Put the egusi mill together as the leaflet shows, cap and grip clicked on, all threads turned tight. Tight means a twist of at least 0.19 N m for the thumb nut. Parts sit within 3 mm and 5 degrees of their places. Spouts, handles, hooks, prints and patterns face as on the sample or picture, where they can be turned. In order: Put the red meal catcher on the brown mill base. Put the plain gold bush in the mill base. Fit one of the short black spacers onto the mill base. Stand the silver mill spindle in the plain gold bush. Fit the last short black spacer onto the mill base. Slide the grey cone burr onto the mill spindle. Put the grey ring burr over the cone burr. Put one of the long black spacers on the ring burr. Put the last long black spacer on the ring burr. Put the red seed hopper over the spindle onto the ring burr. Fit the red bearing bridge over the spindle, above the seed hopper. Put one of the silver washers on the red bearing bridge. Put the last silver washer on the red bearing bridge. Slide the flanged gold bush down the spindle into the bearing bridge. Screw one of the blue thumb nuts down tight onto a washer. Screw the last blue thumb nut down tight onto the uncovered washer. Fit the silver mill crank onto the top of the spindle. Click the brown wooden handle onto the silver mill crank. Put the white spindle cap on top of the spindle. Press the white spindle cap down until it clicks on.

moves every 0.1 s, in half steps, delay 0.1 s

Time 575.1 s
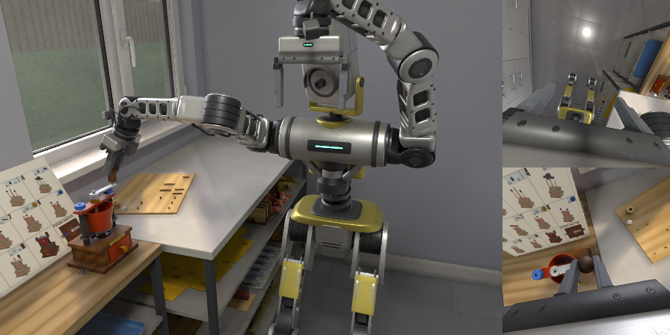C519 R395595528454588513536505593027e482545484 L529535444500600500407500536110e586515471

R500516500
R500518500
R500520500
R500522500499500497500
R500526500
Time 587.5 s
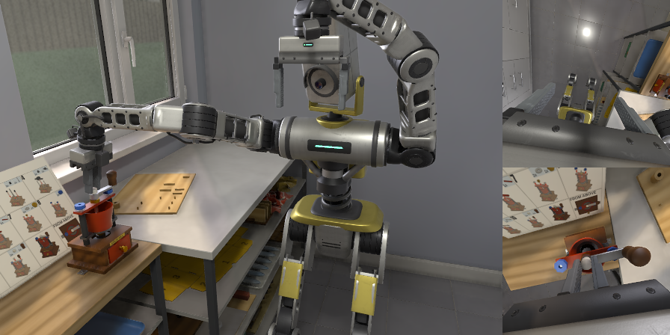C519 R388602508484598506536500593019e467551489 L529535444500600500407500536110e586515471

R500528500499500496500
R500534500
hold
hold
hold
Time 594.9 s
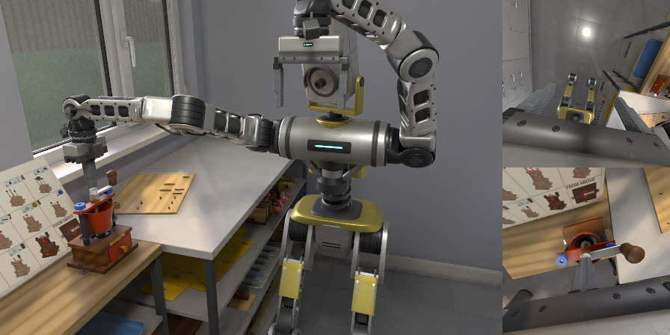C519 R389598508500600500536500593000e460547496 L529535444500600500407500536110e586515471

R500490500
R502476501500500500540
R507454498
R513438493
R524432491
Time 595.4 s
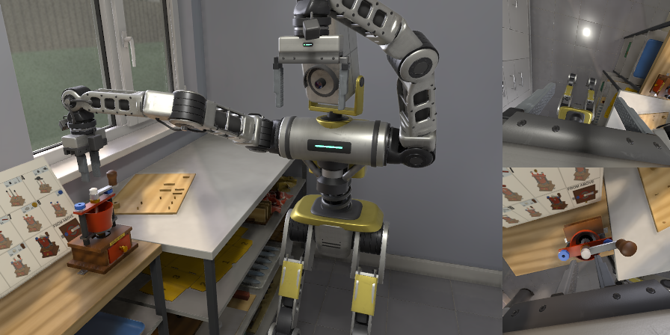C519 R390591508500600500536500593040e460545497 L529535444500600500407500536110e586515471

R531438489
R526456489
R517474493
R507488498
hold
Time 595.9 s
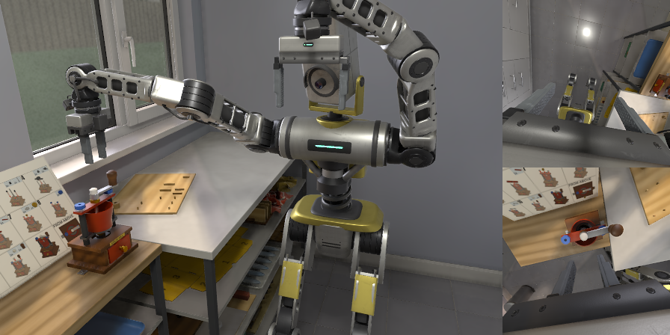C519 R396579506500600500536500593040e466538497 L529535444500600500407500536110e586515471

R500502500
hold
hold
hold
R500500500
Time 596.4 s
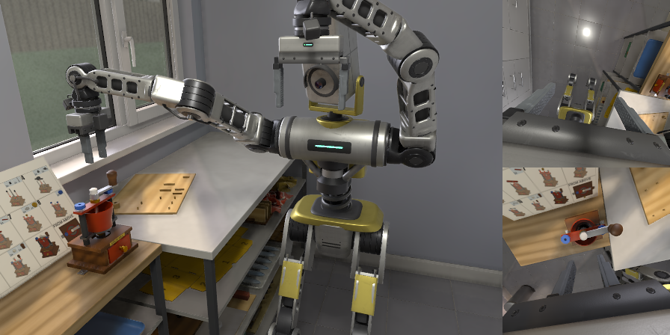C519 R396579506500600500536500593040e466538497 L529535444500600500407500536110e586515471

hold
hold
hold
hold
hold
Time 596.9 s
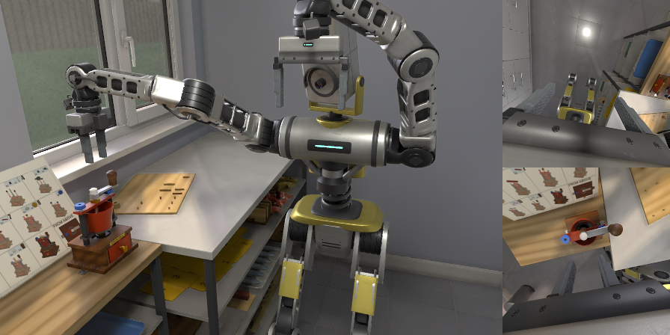C519 R396579506500600500536500593040e466538497 L529535444500600500407500536110e586515471

done
